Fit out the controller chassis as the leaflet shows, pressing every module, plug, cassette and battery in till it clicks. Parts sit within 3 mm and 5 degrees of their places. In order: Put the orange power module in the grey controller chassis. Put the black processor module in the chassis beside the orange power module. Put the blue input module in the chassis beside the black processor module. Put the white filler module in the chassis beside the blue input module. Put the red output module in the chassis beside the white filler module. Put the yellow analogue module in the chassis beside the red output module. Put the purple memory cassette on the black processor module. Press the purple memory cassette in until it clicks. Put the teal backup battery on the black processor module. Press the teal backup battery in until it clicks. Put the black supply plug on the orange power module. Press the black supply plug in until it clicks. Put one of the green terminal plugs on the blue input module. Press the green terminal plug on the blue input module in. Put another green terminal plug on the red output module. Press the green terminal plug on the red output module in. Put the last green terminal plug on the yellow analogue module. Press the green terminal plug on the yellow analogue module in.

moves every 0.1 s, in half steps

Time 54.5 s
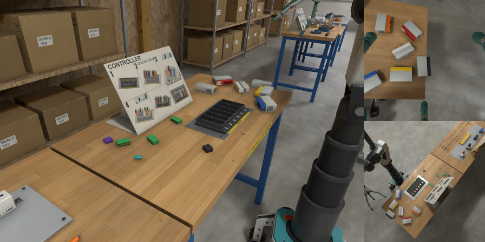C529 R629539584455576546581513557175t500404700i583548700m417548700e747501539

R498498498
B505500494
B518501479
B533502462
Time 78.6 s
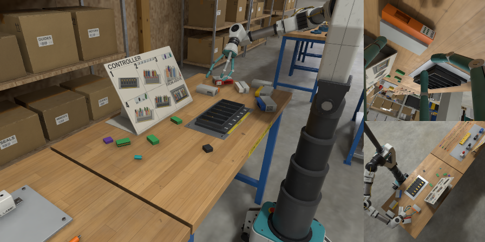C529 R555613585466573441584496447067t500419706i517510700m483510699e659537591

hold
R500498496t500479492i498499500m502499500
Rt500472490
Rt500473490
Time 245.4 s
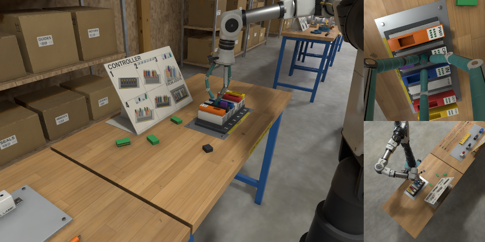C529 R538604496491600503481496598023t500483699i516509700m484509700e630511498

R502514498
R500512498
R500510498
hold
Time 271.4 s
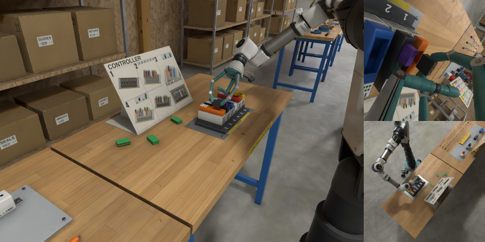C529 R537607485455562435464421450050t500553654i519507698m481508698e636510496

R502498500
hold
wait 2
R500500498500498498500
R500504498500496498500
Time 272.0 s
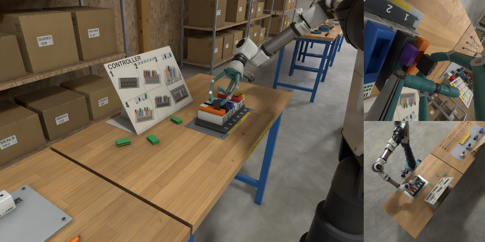C529 R537607486455562435464421450050t500553654i519507698m481508698e636511496

R500508498
R500508498502496500500
R500508496
R502508496
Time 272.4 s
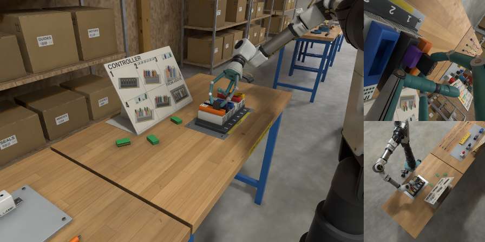C529 R537609486457562435465422449050t500553654i519507698m481508698e634512497

R502508498
R502508498
R502506498
R502502498
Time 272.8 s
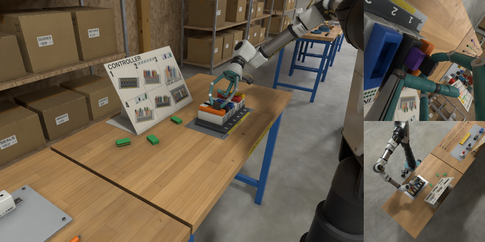C529 R537610486457562435465422448051t500553654i519509698m481511699e634512497

hold
R502500498
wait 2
R502500498i506504500m494504500
Ri506503499
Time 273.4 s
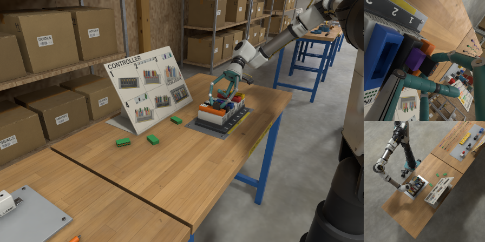C529 R538610486457562435465422448053t500553654i519510698m480512699e634512497

Rm494503499
Ri507504500m493503500
Ri504503502m497501501
Ri502502502
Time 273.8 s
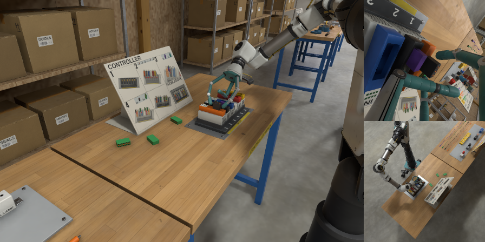C529 R538610486457562435465422448065t500553654i528515698m472516698e634512497

Rm501500501
hold
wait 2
R500474496502500498500
R500450494506500496500
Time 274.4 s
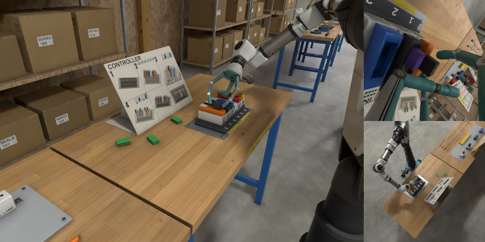C529 R538609486457563435465422448064t500553654i527515699m473516699e634512497

R497440490519500487500
R495444486533500476500
R493456484548500468500
R491466486556500463500
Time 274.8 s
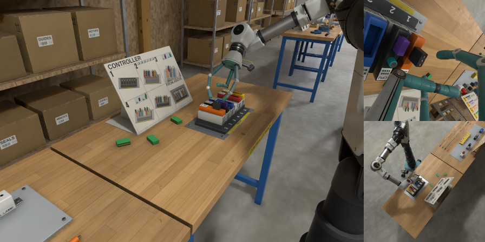C529 R537601485467580450455440434064t500553654i527515699m473516699e639506495

R491474486558498461500e484500507
R491480486558500461500e463514514
R491484488556500463500
R491490489554500465500
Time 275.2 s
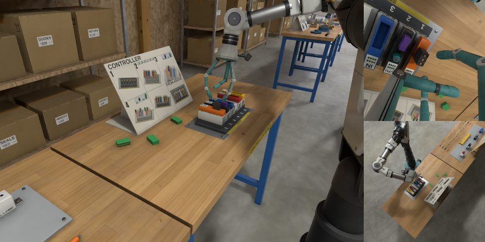C529 R537599485487597480446476419064t500553654i527515699m473516699e634507497

R490498491546500470500
R492504494535502478500
R496504494521502487500
R500502496510500493500
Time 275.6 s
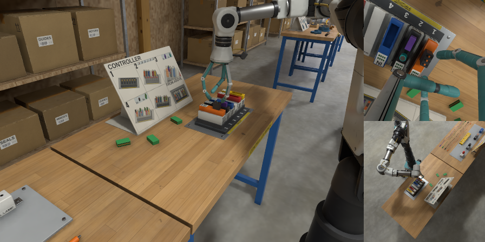C529 R536600485499600499444498417064t500553654i527515699m473516699e624513500

hold
hold
hold
Ri494498501m506496500
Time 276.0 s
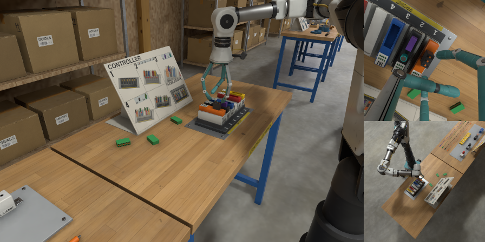C529 R537600485501600500444500417064t500553654i527515699m473516699e623513500

R502496496i496498502m505497502
Ri496498501m505497501
Ri494497501m506497501
Ri493496500m507496499
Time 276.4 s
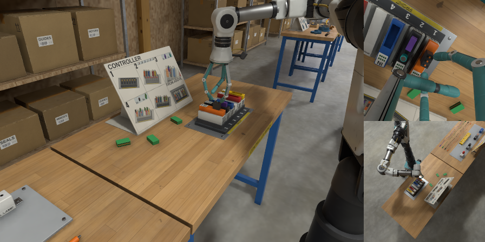C529 R537600485501600499444500417054t500553654i520512701m480511701e623513500

Ri493496500m507496500
Ri492496499m507496499
Ri493496499m507496499
hold
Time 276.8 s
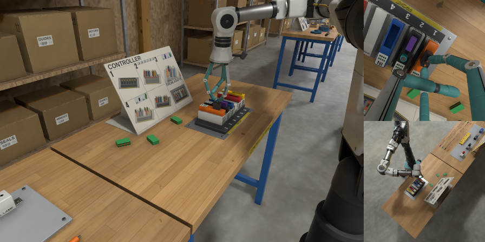C529 R537600485501600499444500417040t500553654i511507700m489506700e623513500

hold
hold
R502502496
R502508496
R502512496
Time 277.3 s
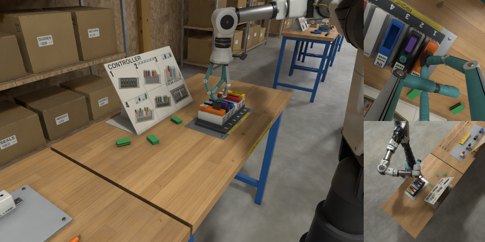C529 R537601485501600499444500417038t500553654i510506700m490505699e623513500

R500514496
R502514498
R502512498
R502514498i499500500
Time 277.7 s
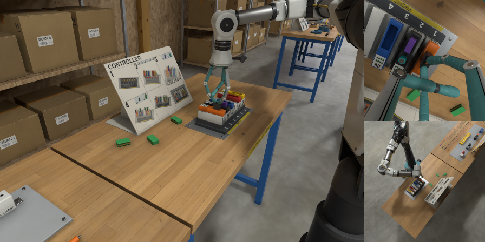C529 R537603485500600499444500417037t500553654i510505699m490504699e622514500

R502516498m500502501
R502520498m500503502
R502522500i498501501m501504502
R502524500
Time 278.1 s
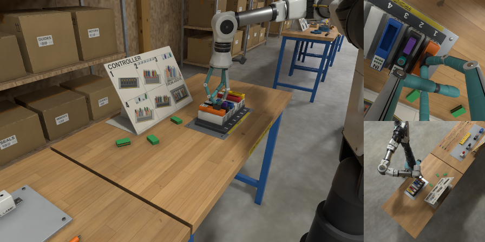C529 R537605485500600499444500417036t500553654i509505699m492504699e622514500

R502524498i500501502
hold
R504520498
R504508500
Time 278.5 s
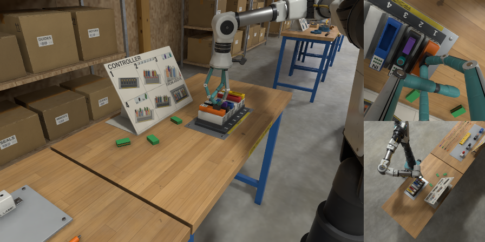C529 R537605485500600499444499417035t500553654i509504699m492504699e622514500

R504496500
R502480500
R502468498
R500468496
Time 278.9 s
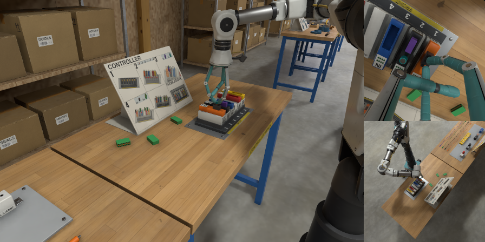C529 R537602486501600499444500417037t500553654i509506701m492508701e623514500

R502478494
hold
hold
hold
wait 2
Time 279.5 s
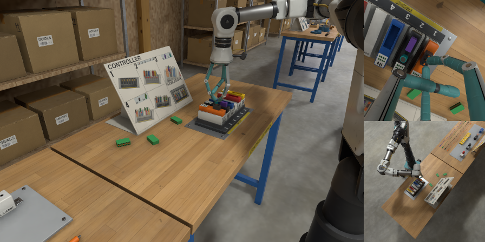C529 R537601485501600499444500417037t500553654i509506701m492508701e623513500

R486486491
R471476482502500502500
R444476469504496502500
R422484456508490502500
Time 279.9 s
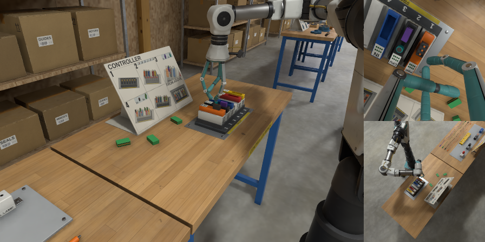C529 R531598482500600501445500416037t500553654i509506701m492508701e619516500

R401494443514478505500
R387502436522470507500
R383506432528462509500
R385510432532458510500
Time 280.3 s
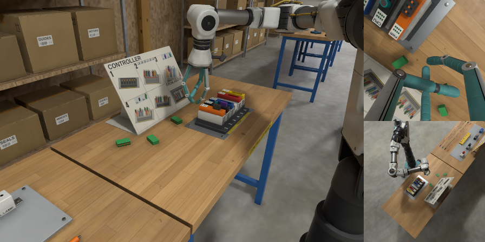C529 R511598473495599512461509408037t500553654i509506701m492508701e599526501

R387514434536456508500e373542475
R389516434538454508500
R391518436540454504500
R393520436540456502500
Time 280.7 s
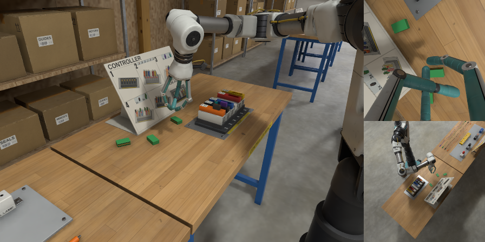C529 R491602463486594531487529405037t500553654i509506701m492508701e575534495

R395522439540456500500
R395524441540456498500
R393528440542458496500
R393530442542460494500e390508422
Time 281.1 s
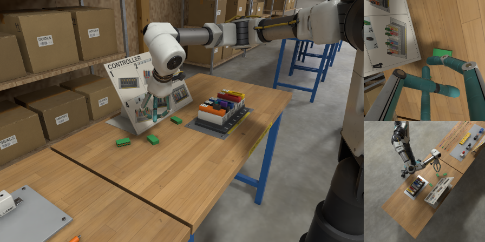C529 R472606455478585548511551415037t500553654i509506701m492508701e554538484

R395534443542462494500e390490416
R397536449540466494500e396476415
R410538459532472494500e412474421
R423538472522480495500e435490433
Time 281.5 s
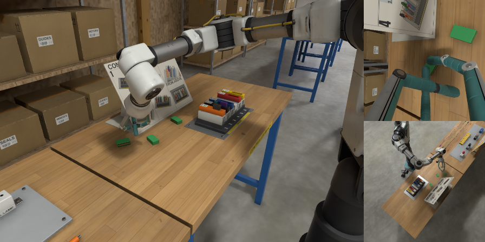C529 R454612447471574561529567432037t500553654i509506701m492508701e535536468

R449532487512490497500e464502456
R470528496
R486516501502498502500
hold
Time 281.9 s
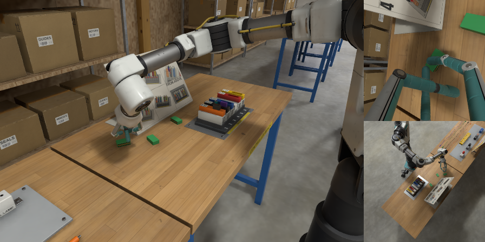C529 R448617447470572563531570435037t500553654i509506701m492508701e530536462

hold
hold
Ri505502499m494500499
hold
hold
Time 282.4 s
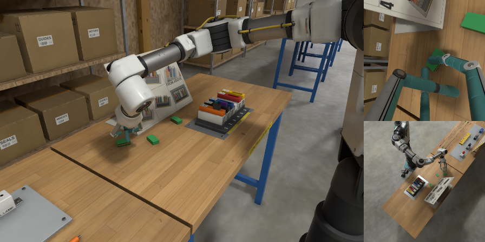C529 R448617447469572563531570435042t500553654i512507700m488508700e530537462

Ri505503499m494503499
Ri506503500m494503500
Ri506503500m493504500
Ri507504500m492504500
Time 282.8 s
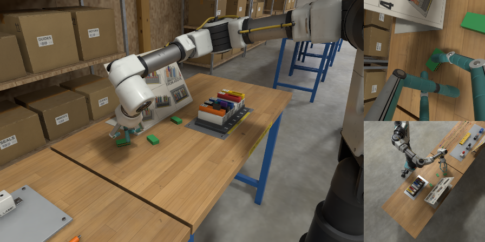C529 R448617447469572563531570435051t500553654i518511699m481511699e530537462

Ri507504500m493504500
Ri507504500m492505500
Ri508504500m492505500
Ri508504500m492505500
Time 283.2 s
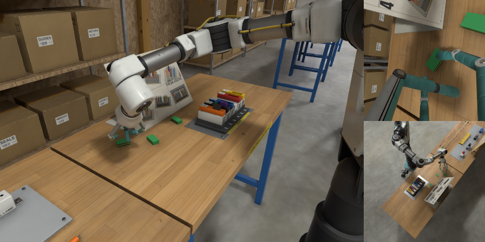C529 R448617447469572563531570435065t500553654i527515700m471517699e530537462

Ri508504500m494503500
Ri505503500
R502500498i503502500
R500510504
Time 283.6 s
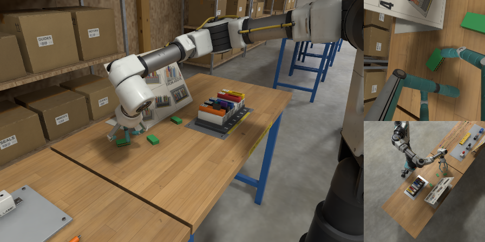C529 R448617447469572563531570435075t500553654i534519699m466519699e530537462

R495524510
R491540516500500498500
R491546520
R491544520
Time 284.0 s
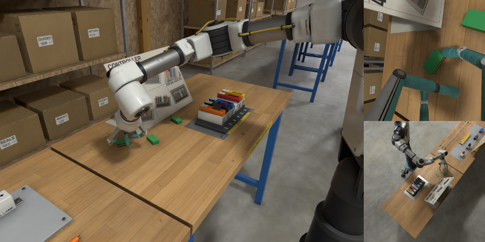C529 R446623450470572563531569435076t500553654i535520699m466520699e530539461

R493536516500500500500
R495524510
R498514506
hold
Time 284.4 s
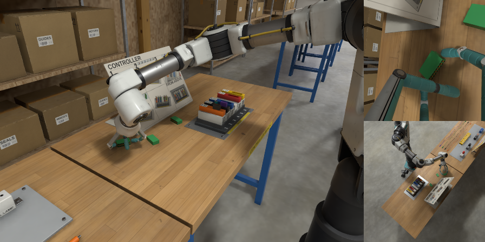C529 R445628452470572563531569435076t500553654i535520699m466520699e531542460

R502502500
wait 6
R500496498
hold
hold
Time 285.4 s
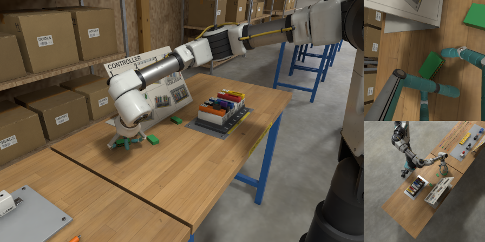C529 R445629453470572563531569435076t500553654i535520699m466520699e531542460

R502496498i494497501m505497501
Ri489494498m511494498
Ri489494498m511494498
Ri489494498m511494498
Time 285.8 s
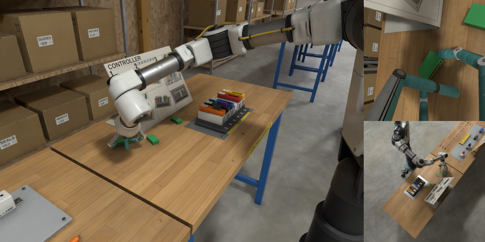C529 R445629453470572563531569435067t500553654i529515699m470515699e531542460

Ri488496497m512496497
Rm512498497
Ri488499497
Rm512499498
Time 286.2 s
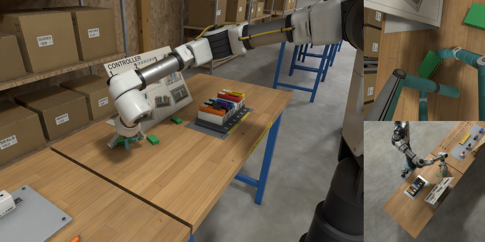C529 R445629453470572563531569435065t500553654i529514699m471514698e531542460

Ri489499498
hold
hold
R506478500
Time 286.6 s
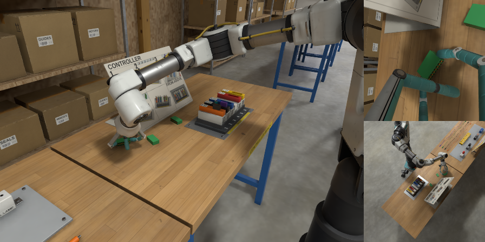C529 R445629453470572563532569435066t500553654i529514699m471514699e531542460

R514456505
R533432514
R555422525498502502500
R582416540490504507500
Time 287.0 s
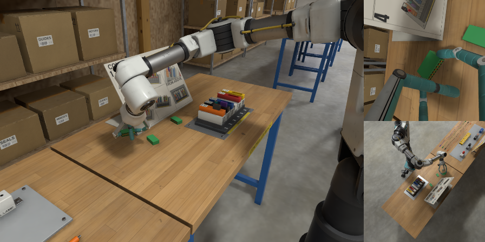C529 R451618456470572562531569434066t500553654i529514699m471514699e534537467

R603418553479506511500
R615424560467510516500e640454623
R621436562457512520500e666456619
R617446562451516522500
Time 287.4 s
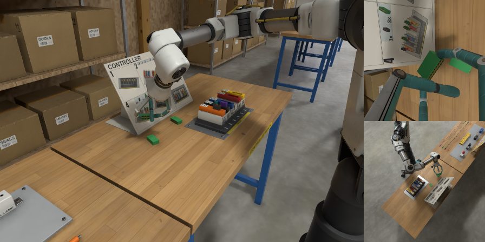C529 R470606465465580548520557420066t500553654i529514699m471514699e556530487

R615454562447518521500
R613460560445520519500
R611464558441520519500
R609470558439520515500
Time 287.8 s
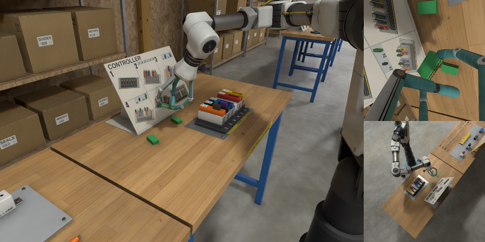C529 R489601475459588525505529404066t500553654i529514699m471514699e590523500

R605472557439522513500
R603476557437522509500
R601480557436522507500
R601484561436522505500
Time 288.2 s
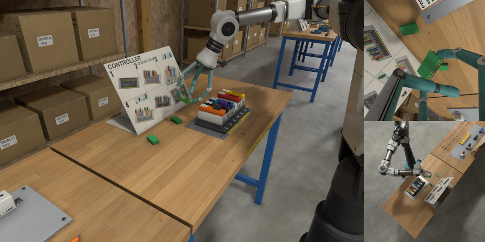C529 R507598483456590497491492401066t500553654i529514699m471514699e622515500

R601490563436524503500
R601494563436522499500e592474471
R599498561436522495500e567486475
R599502559436520491500e547498482
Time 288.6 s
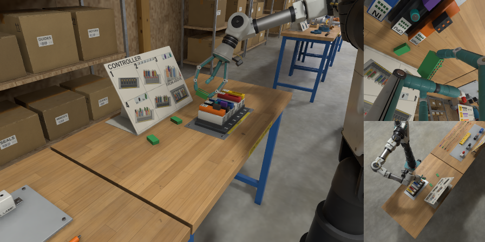C529 R525597492456584470478457412066t500553654i529514699m471514699e639509495

R601508559438518489500e527502489
R601516557441516487500e506508498
R597524553445514487500e490514505
R586532544457510488500
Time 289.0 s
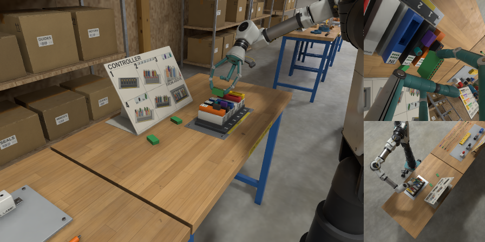C529 R542600501458573446466432435066t500553654i529514699m471514699e643510494

R568540536470506490500
R547538522
R528534509494502496500
R512520501
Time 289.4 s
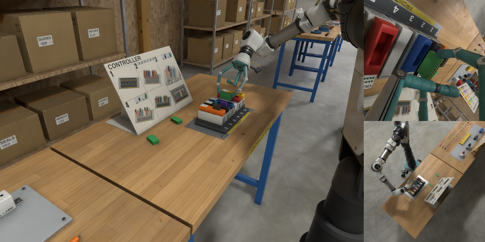C529 R550606505459569440462427443066t500553654i529514699m471514699e640512495

hold
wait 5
R500498496
hold
hold
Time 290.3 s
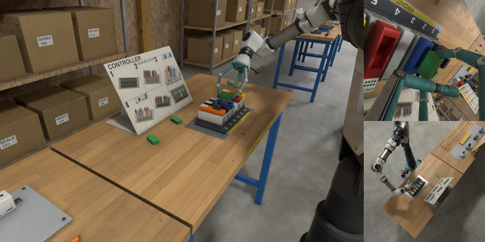C529 R550607505459569440462428442066t500553654i529514699m471514699e639512495

R500500496
R500502496
hold
hold
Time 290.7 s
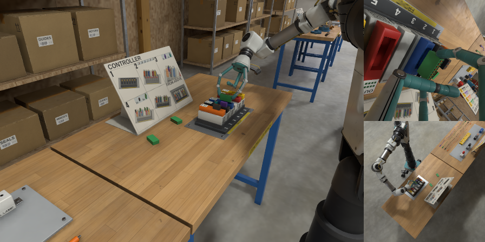C529 R550608505459569440462428442066t500553654i529514699m471514699e639512495

R500498498
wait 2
R502496496504500500500
R502498496506500500500
R502500496
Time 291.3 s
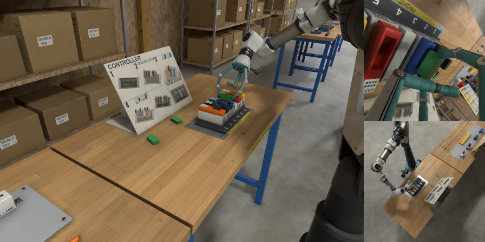C529 R550608505459570442462429441066t500553654i529514699m471514699e639512495

R502504496
R502506496
R500508496
R502508496
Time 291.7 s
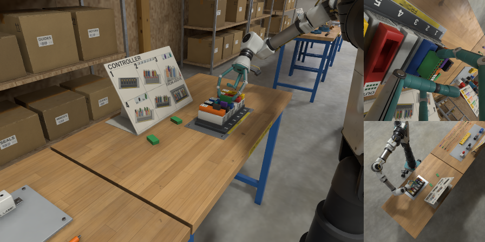C529 R550610505459570442462429441066t500553654i529514699m471514699e639512495

R502506498
R502504500
hold
hold
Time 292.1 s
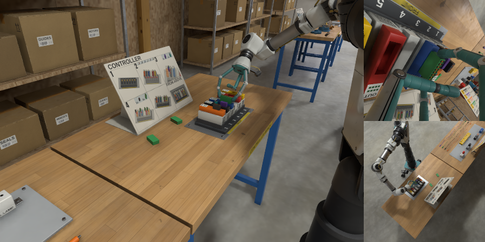C529 R550610505459570442462429441066t500553654i530515699m471515699e639512495

hold
Ri508505500m492505500
Ri509505500
Ri510505501m491505501
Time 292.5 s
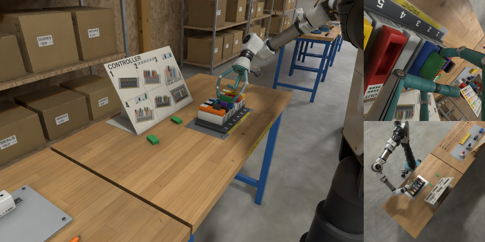C529 R550611505459570442462429441076t500553654i536519699m465519699e639512495

Ri506504500m493504500
Ri501502500m498501500
Ri498501500m501500500
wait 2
Ri499500500
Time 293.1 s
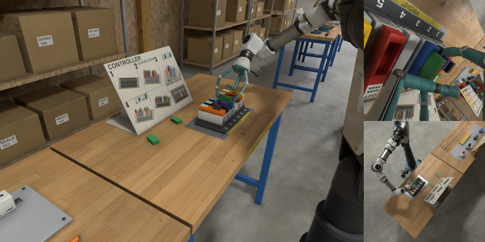C529 R550611505459571442462429441080t500553654i537522699m463521699e639512495

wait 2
R500476496
R500454494504500496500
R497442490517500489500
R495446486529500479500
